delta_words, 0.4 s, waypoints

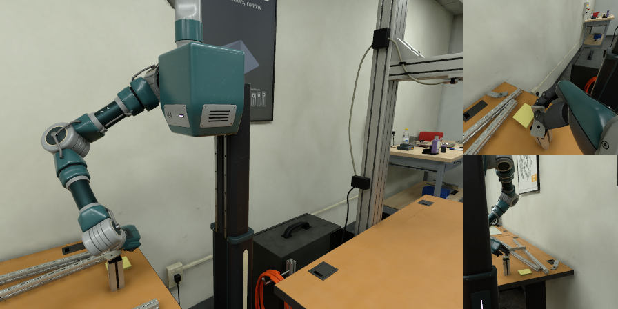R -372 445 757, -54 71 45, 60 -5 80, 0, tips 15 38 124, 24 52 126, 7 53 125, -10 43 56, -22 42 51. Camera 591, 0 18 98, 100 -1 0

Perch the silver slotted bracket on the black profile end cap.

R down 9 tipnear 1t502512496i498494498m499494497r500500500l500500500
